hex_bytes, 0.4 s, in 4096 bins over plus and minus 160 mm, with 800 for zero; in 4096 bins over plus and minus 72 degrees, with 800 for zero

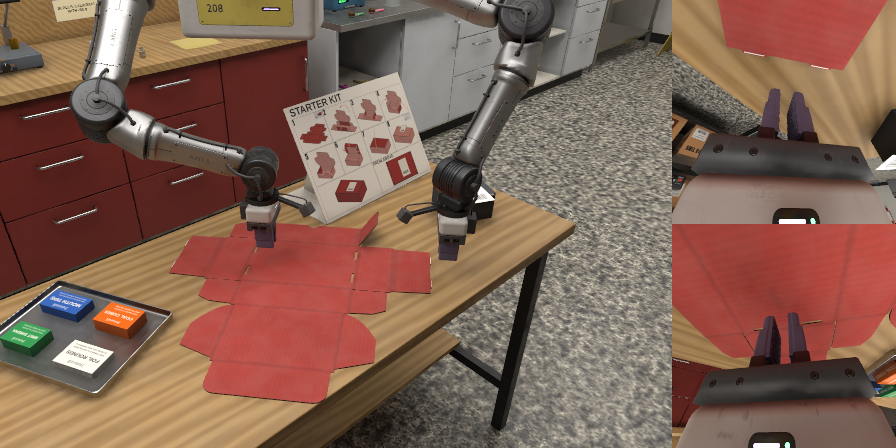R -156 679 1015, 0 100 0, -12 0 -99, 13. L 237 679 967, 0 100 0, 12 0 99, 13. Base. Camera 740, 0 53 85, 100 0 0

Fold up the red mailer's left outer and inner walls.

7F17ED9D48027FE80EDBB8117F09F480280080CDBB800800800
